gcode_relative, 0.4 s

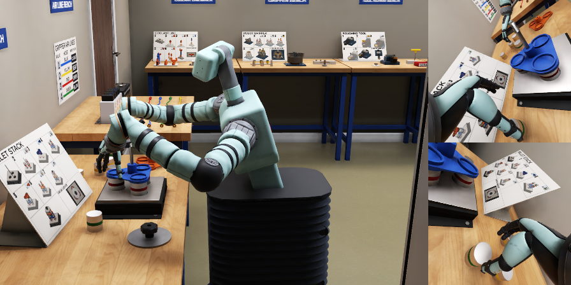R 583 -77 103, 0 0 -100, 73 69 0, 61, tips 12 2 105, 18 76 105, 3 75 105. L 515 326 172, 0 0 -100, -68 73 0, 81, tips 13 10 103, 18 -89 104, 3 -90 105. Base. Camera 225 1801 707, -2 -96 -28, -100 2 0

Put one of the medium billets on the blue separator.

T1 G91 G1 X0.5 Y-0.4 Z-6.8 A0.0 B0.0 C0.0 S60.9
